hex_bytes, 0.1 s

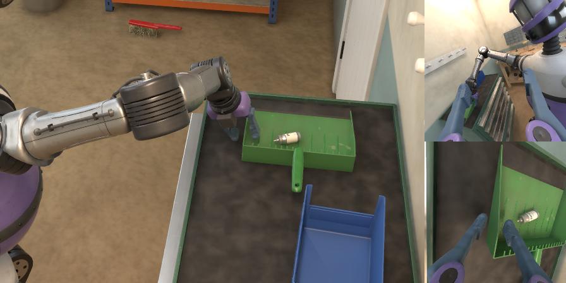R 88 1068 1163, 37 91 20, 92 -33 -21, 32. L -351 697 1408, 26 7 -96, -96 13 -25, 100. Camera 1106, 1 69 73, 100 -2 0

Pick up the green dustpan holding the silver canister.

800800800800800800AD5800800800800800800000
